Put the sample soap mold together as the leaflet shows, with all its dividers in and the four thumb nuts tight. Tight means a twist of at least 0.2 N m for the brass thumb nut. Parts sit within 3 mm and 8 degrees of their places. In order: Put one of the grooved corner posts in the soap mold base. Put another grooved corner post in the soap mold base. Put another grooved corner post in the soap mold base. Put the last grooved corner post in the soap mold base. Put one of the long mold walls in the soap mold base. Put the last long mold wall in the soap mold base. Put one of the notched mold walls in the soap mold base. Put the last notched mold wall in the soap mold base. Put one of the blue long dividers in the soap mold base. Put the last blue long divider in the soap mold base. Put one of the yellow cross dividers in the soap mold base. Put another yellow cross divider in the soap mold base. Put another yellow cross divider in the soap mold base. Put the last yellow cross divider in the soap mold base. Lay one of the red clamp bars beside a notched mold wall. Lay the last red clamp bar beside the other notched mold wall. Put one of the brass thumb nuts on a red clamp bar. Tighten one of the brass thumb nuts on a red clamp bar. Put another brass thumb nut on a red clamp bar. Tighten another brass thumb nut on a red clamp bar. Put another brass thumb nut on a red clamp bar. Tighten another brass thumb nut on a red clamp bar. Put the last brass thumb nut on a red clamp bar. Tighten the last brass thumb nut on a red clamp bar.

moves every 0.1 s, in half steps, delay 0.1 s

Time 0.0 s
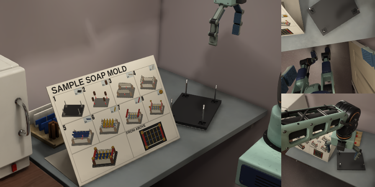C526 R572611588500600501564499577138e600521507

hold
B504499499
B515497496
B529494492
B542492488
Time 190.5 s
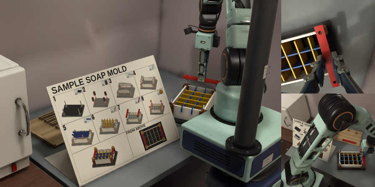C526 R566667644500600500538500592017e571538580

hold
R500502500
R500506500
R500508500
R498510499
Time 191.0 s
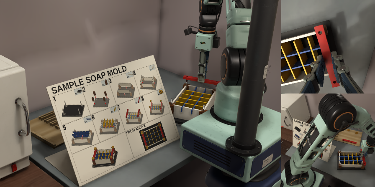C526 R566668644500600500538500592017e571538580

R498510499
R500510500
R500512500
R500512500
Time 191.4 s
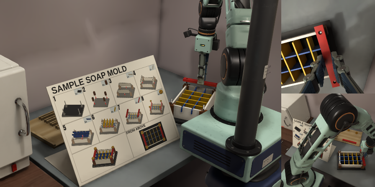C526 R566671644500600500538500592017e571539581

R500510500
R500510500
R500510500
R500498500
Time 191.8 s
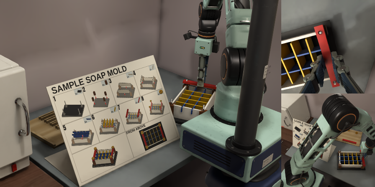C526 R566673644499600500538500592017e571540583

R500498500
hold
hold
hold
hold
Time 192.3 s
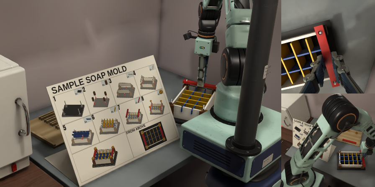C526 R566673644500600500538500592017e571540583

hold
R500498500
R500498500500502500500
R500502500
R500508500
R500510500
R500510500
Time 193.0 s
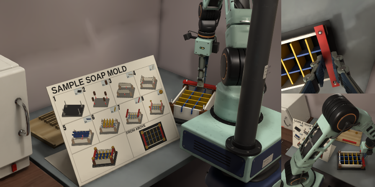C526 R566673644500600500539500592017e571540583

R500510500
hold
R500500500
hold
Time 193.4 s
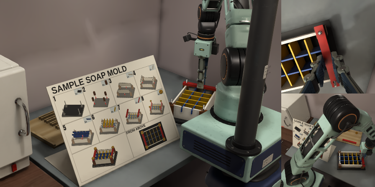C526 R566675644500600500539500592017e570541584

hold
hold
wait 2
R500500500500500500514
R500500500499500502511
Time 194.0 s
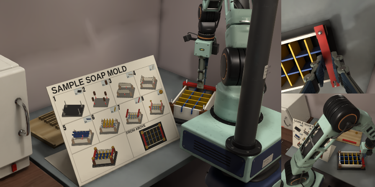C526 R566675644500600500539500592017e571541584

hold
hold
hold
R500488500
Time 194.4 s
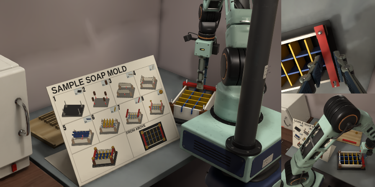C526 R566675644499600499539501592028e571541584

R500474500501500498504
R498462499
R496458498500498500500
R481470502500488500500
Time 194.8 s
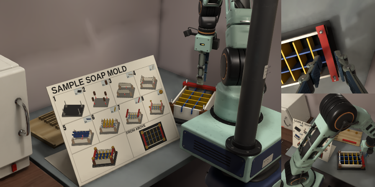C526 R566668644500600500539500592032e571539581

R461488504500476500500
R429500504500458500500
R405502504500442500500
R392502504500434500500
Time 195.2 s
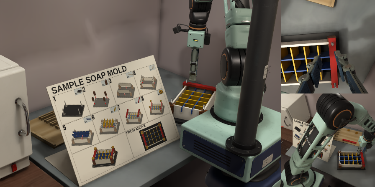C526 R554666644500600500515500599032e569538579

R387508506500430500500
R382526507500430500500
R383546505500430500500
R389562505501432503500
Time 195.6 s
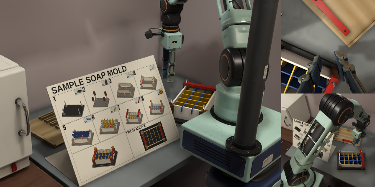C526 R529670645501600500463501593032e561543584

R400568506501440503500
R425558505501454503500
R451540501501470503500
R478518501504486502500
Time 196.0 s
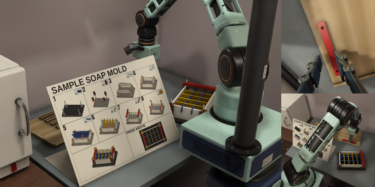C526 R510683646500600499429501570032e551555594

R495504502502496501500
hold
R502500501
hold
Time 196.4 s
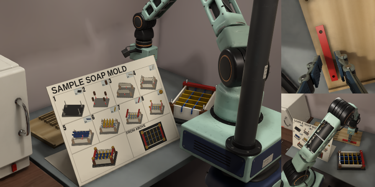C526 R508684646500600500426500567032e550557595

hold
R501510498
R501522498
R500528500
R500524500
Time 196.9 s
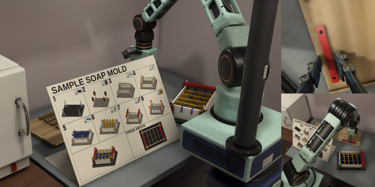C526 R508686646500600500426500567032e550558595

R500512500
R500504500
hold
R500500500500500500476
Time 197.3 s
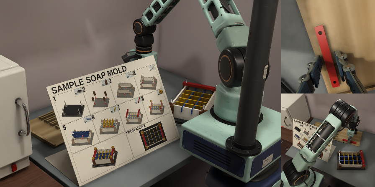C526 R508690646500600500426500567032e549560597

hold
hold
hold
hold
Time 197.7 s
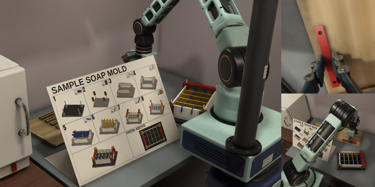C526 R508690646500600500426500567017e549560597

hold
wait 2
R500484500
R501462498
R511434494500506500500
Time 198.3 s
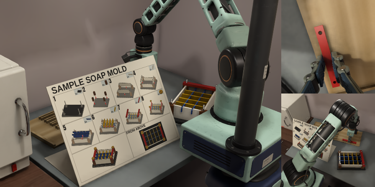C526 R508688646500600500426500567017e549559596

R526414488500516500500
R552410474500534500500
R579422453498552499500
R591452437497562501500
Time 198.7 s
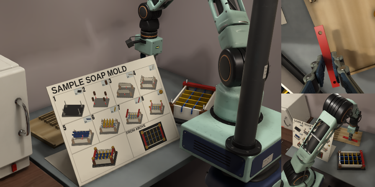C526 R514672643500600501436499577017e555546587

R594478422496568500500
R585492412496568498500
R575498405499568497500
R564500395499570497500
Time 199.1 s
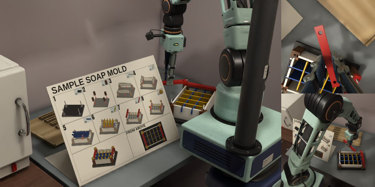C526 R534665627499600500481499598017e563533571

R552500394498566499500
R537500411498554499500
R522502433496540498500
R511512463496522498500
